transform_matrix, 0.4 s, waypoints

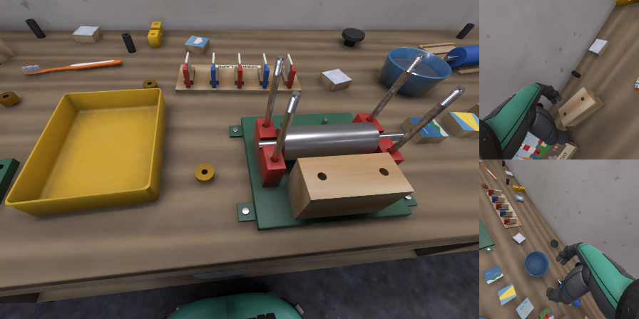R 502 -472 241, 0 1 -100, 91 42 0, 59, tips 15 10 124, 23 84 125, 6 84 126, -10 41 66, -21 39 59. L 703 499 106, 5 25 -97, -96 27 2, 67, tips 15 -6 124, 24 -88 125, 6 -88 125, -10 -40 66, -22 -39 60. Base. Head -7 36. Camera 229 -11 248, 56 -10 -82, -11 -99 4
right matrix: -0.420 0.907 0.000 0.502 0.907 0.420 0.006 -0.472 0.006 0.003 -1.000 0.241; gripper: 0.059; thumb: 0.015 0.010 0.124; index: 0.023 0.084 0.125; middle: 0.006 0.084 0.126; ring: -0.010 0.041 0.066; little: -0.021 0.039 0.059
left matrix: -0.261 -0.964 0.054 0.703 -0.931 0.266 0.249 0.499 -0.255 0.015 -0.967 0.106; gripper: 0.067; thumb: 0.015 -0.006 0.124; index: 0.024 -0.088 0.125; middle: 0.006 -0.088 0.125; ring: -0.010 -0.040 0.066; little: -0.022 -0.039 0.060
base: 0.000 0.000 0.000
head: -0.121 0.621

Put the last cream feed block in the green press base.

right matrix: -0.418 0.908 0.000 0.503 0.908 0.418 0.004 -0.472 0.003 0.002 -1.000 0.241; ring: -0.010 0.041 0.065
left matrix: -0.261 -0.964 0.053 0.705 -0.931 0.266 0.249 0.496 -0.254 0.016 -0.967 0.103; little: -0.021 -0.039 0.060
head: -0.123 0.621
